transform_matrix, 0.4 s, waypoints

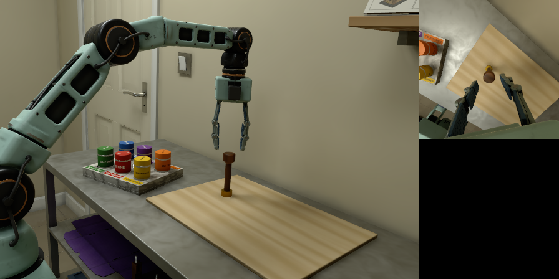R 629 34 174, 1 0 -100, 80 -60 1, 61. Base. Camera -78 -723 450, 62 74 -25, 77 -63 5
matrix: 0.601 0.799 0.006 0.629 0.799 -0.601 -0.004 0.034 0.000 0.007 -1.000 0.174; gripper: 0.061
base: 0.000 0.000 0.000

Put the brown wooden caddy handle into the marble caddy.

matrix: 0.601 0.799 0.006 0.633 0.799 -0.601 -0.004 0.035 0.001 0.007 -1.000 0.106
